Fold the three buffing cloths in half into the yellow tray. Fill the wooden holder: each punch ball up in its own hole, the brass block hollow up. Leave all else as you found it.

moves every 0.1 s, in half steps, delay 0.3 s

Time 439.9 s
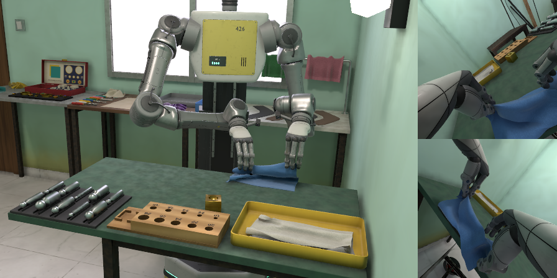C516 R537621585503595469510468406059t512513634i525588635m507588635r489589632e447577605 L571611563493597477528524593000t517459635i526447635m507447636r489449632e603605673

R499486520480496497500e503510510 Lt502481493
R501490524480496497500e496524526 Lt502481493
R500496528480494497500e493532537 Lt502481493
R500502528482494497500e493532537 Lt502481493
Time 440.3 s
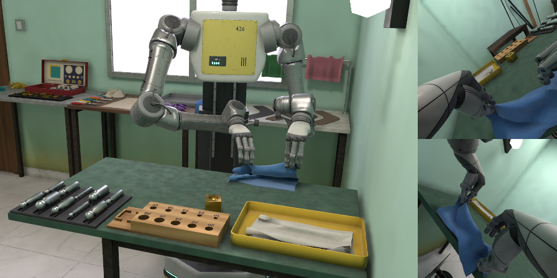C516 R537617587506590456511456411059t512513634i525588635m507588635r489589632e448577605 L571611563493597477528524593000t517459635i526447635m507447636r489449632e603605673

R500504526484496498500e494526531 Lt502481493
R501506522486496498500e496522528 Lt502481494
R501506518488498498500e496520526 Lt502481494
R500506514492500499500e497516520 Lt502481494
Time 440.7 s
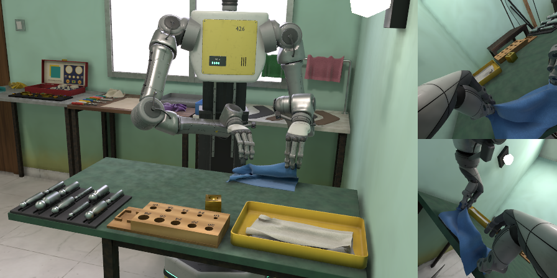C516 R538616591509583445513444418059t512513634i525588635m507588635r489589632e448583611 L571611563493597477528524593000t517459635i526447635m507447636r489449632e603605673

Lt502481493
Lt502481493
Lt502481493
Lt502481493
